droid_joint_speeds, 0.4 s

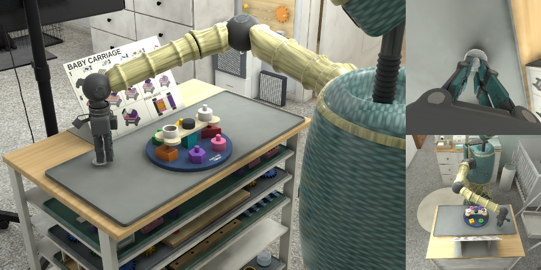R joints 102 32 69 83 103 75 18, 864 -114 41, 0 0 -100, 49 -87 0, 15. Torso joints 542. Base. Camera -17 1059 871, 37 -80 -47, -91 -41 -2

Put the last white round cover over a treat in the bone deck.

[0.18, 0.04, 0.05, 0.04, 0.12, 0.17, -0.01, 1.00, 0.000, 0.000, 0.000, 0.000]
